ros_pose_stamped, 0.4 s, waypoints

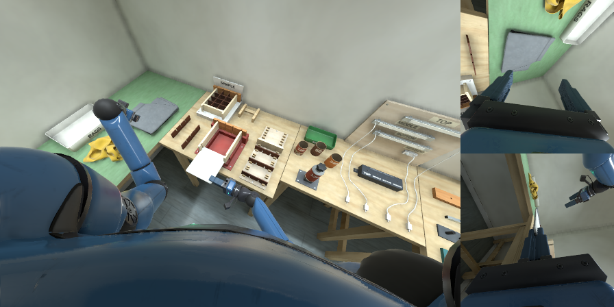R 369 158 38, 28 96 -1, 0 1 100, 4. L 530 589 261, 57 48 -67, -5 83 55, 94. Base. Camera 97 13 771, 51 10 -85, 19 -98 0
right_pose: {position: {x: 0.3685, y: 0.1580, z: 0.0384}, orientation: {x: 0.099, y: 0.702, z: 0.697, w: 0.101}}
right_gripper: {position: 0.0043}
left_pose: {position: {x: 0.5300, y: 0.5889, z: 0.2611}, orientation: {x: 0.065, y: 0.911, z: 0.282, w: 0.294}}
left_gripper: {position: 0.0940}
base: {forward: 0.0000, left: 0.0000, turn_left: 0.000}

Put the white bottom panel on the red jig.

right_pose: {position: {x: 0.3782, y: 0.1550, z: 0.0385}, orientation: {x: 0.097, y: 0.701, z: 0.699, w: 0.103}}
right_gripper: {position: 0.0003}
base: {forward: 0.0001, left: 0.0000, turn_left: 0.000}
